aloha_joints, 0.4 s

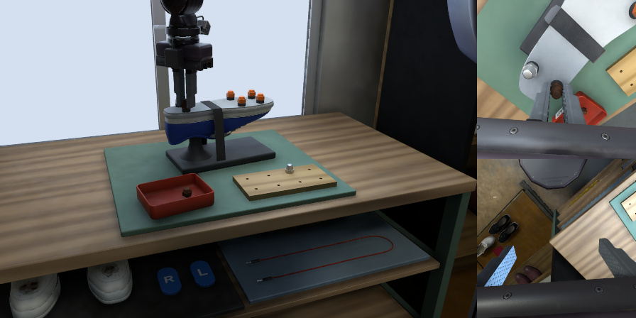R joints 154 14 -113 124 -46 47 -153, 308 5 380, 0 0 -100, 0 100 0, 110. L joints -7 120 -37 100 -41 23 -91, 316 584 166, 0 0 -100, -22 -98 0, 15. Torso joints 799. Base. Camera -504 235 406, 89 25 -39, 28 -96 1
[-0.123, 2.096, -0.652, 1.740, -0.720, 0.394, -1.594, 0.14, 2.682, 0.239, -1.968, 2.173, -0.804, 0.818, -2.667, 1.00, 0.799, 0.000, 0.000, 0.000]

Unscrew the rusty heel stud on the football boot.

[0.060, 1.977, -0.681, 1.712, -0.911, 0.322, -0.744, 0.00, 2.682, 0.239, -1.969, 2.173, -0.804, 0.818, -2.667, 1.00, 0.799, 0.000, 0.000, 0.000]
